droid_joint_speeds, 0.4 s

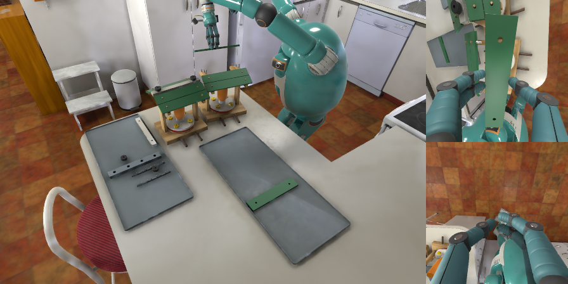R joints 150 101 -107 103 -61 111 1, 344 -397 316, 0 0 -100, -85 -53 0, 3, tips 0 -11 145, 12 10 147, -12 10 146. L joints 140 18 -119 37 -50 115 -43, 516 72 314, -8 42 -90, 21 -88 -43, 39, tips 0 28 145, 12 -27 147, -12 -28 146. Torso joints 471. Base. Camera 630 1315 874, -7 -72 -69, -100 10 0

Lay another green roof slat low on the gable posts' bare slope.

[0.00, 0.00, 0.00, 0.00, 0.00, 0.00, 0.00, 0.97, 0.000, 0.000, 0.000, 0.000, 0.000, 0.000, 0.000, 0.000, 0.000, -0.03, 0.17, 0.04, 0.66, 0.03, -0.37, 0.38, 0.81, 0.000, 0.000, 0.000, 0.000, 0.000, 0.000, 0.000, 0.000, 0.000, 0.000, 0.000, 0.000, 0.000]
